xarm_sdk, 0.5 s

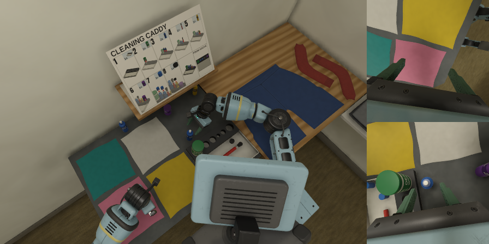R 606 -196 124, 0 42 -91, 100 1 0, 60. L 435 201 184, 0 0 -100, -100 0 0, 110. Base. Camera 286 114 1210, 32 -24 -92, -60 -80 0
right.set_servo_cartesian([606.0, -195.6, 123.9, 179.8, -24.6, 90.6])
right.set_gripper_position(461)
left.set_servo_cartesian([435.4, 201.4, 183.7, -179.9, 0.0, -90.1])
left.set_gripper_position(850)
base.move(0.0, 0.0, 0.0)

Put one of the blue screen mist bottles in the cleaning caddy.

right.set_servo_cartesian([605.7, -187.4, 105.7, 179.7, -24.7, 90.5])
right.set_gripper_position(431)
left.set_servo_cartesian([435.3, 201.4, 183.5, -179.9, 0.0, -90.1])
